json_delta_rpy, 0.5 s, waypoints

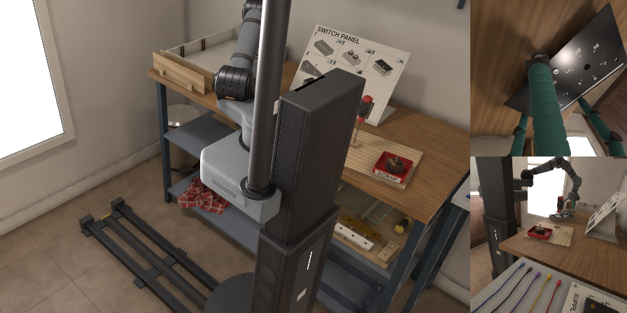R 453 -377 876, 7 16 -99, -93 38 0, 127. Base. Camera -543 791 1745, 54 -59 -60, -72 -70 5

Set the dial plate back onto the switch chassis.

{"arm": {"position": {"x": 0.4, "y": -0.2, "z": 29.8}, "grip": 0.92}, "base": {"forward": 0.5, "left": 0.0, "turn_left": 0.0}}
